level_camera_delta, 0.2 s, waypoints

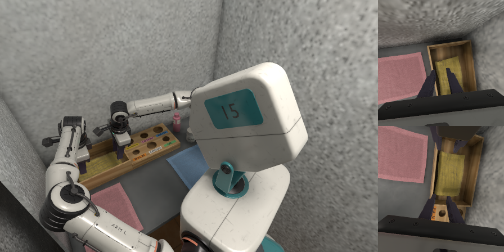R -285 738 644, -22 97 10, -54 -20 82, 35. L -410 729 555, -22 97 11, -54 -21 82, 35. Base. Camera 1666, 3 66 75, 100 -4 0

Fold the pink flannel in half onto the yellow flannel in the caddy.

R503500489498500500505 L503500489498499500505 B500500500
